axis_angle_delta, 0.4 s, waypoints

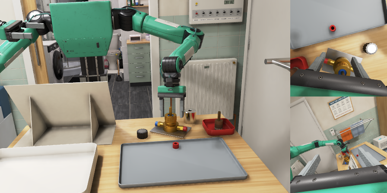R 559 -124 472, 13 99 -7, 96 -14 -23, 110. L 635 403 105, 22 -5 -97, -44 -90 -6, 74. Base. Camera 1676 222 551, -94 6 -32, 8 100 -4

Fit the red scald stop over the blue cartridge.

right position: 0.0 0.0 0.0; rotation: 0.43 -0.90 0.05 0.1
left position: 9.0 -0.5 -3.3; rotation: -0.24 -0.61 0.76 28.7
base: 0.0 0.0 0.0
